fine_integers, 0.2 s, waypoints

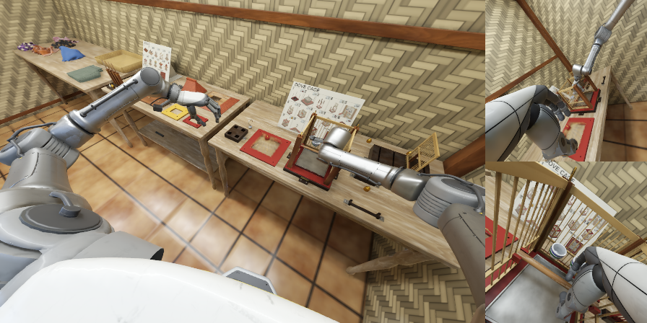R 802 -191 104, 1 1 -100, 96 -28 0, 12, tips 17 31 122, 18 71 123, 7 47 79, -11 44 71. L 620 328 326, 15 -31 -94, -40 85 -34, 44, tips 14 -20 134, 25 -81 136, 6 -81 135, -11 -82 131. Base. Camera 130 26 735, 61 20 -77, 31 -95 0
80196,-19123,10379,-25094,-18818,-161,1166,1650,3103,12181,1782,7060,12324,713,4721,7941,-1095,4369,7102,62013,32758,32617,-6579,29483,-5235,4415,1364,-2047,13394,2495,-8051,13555,644,-8115,13539,-1110,-8168,13116,0,0,0

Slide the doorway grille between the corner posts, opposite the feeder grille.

80182,-19154,10877,-25094,-18818,-160,1214,1667,3121,12182,1740,7028,12316,711,4726,7983,-1095,4363,7139,62018,32774,32609,-6584,29496,-5216,4465,1385,-2101,13402,2497,-8036,13545,641,-8124,13551,-1114,-8237,13112,1,-5,0
